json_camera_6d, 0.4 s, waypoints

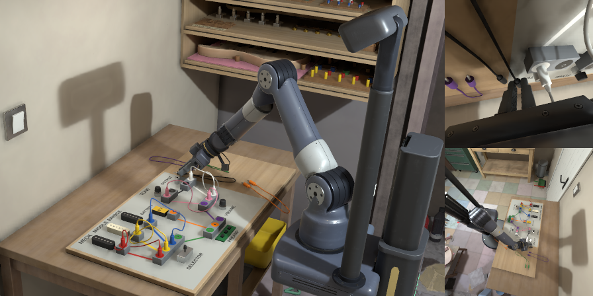R -142 82 2120, -74 58 33, -7 42 -90, 10. Base. Camera 1035, 5 -90 -43
{"arm": {"position": [-0.142, 0.082, 2.120], "rotation": [0.668, 0.692, 0.273, -0.070, 0.424, -0.903], "gripper": 0.010}, "base": [0.000, 0.000, 0.000]}

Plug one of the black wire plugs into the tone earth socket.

{"arm": {"position": [-0.137, -0.007, 2.074], "rotation": [0.670, 0.715, 0.198, -0.111, 0.361, -0.926], "gripper": 0.000}, "base": [0.000, 0.000, 0.000]}
